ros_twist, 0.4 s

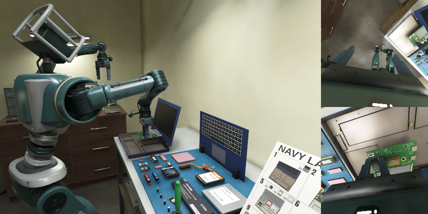R 473 -144 77, 0 0 -100, 50 87 0, 25. L 472 250 406, 0 0 -100, 0 -100 0, 110. Base. Camera -303 -899 490, 75 62 -21, 63 -77 -1

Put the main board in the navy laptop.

right_twist: {linear: {x: 0.000, y: 0.000, z: 0.000}, angular: {x: 0.00, y: 0.00, z: 0.00}}
right_gripper: {position: 0.011}
left_twist: {linear: {x: 0.000, y: 0.000, z: 0.000}, angular: {x: 0.00, y: 0.00, z: 0.00}}
left_gripper: {position: 0.110}
cmd_vel: {linear: {x: 0.074, y: 0.132}, angular: {z: -0.005}}
